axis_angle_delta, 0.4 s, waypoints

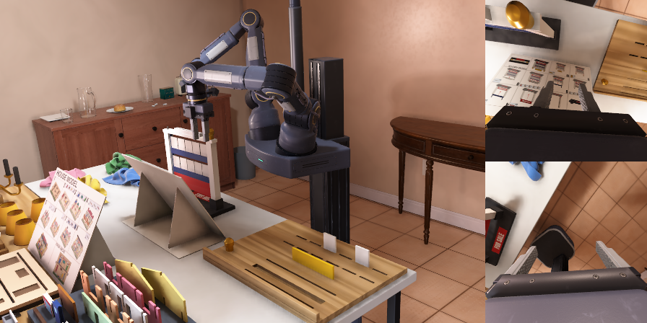R 269 -411 297, 0 0 -100, -52 -85 0, 110. L 447 191 336, -1 0 -100, -40 92 0, 46. Base. Camera 865 1778 737, -32 -90 -29, -93 35 -7

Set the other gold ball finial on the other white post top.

right position: 0.0 0.0 0.0; rotation: -0.66 -0.76 -0.01 0.1
left position: 1.5 12.2 -9.2; rotation: 0.03 -0.02 1.00 11.9
base: 0.0 0.0 0.0
